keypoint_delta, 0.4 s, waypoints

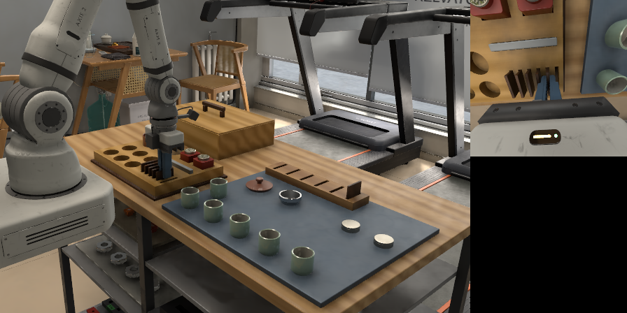R -173 503 1203, 0 100 0, 66 0 -75, 5. Base. Camera 554, 1 35 94, 100 -2 0

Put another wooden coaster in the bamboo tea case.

R500501500490500511510500489
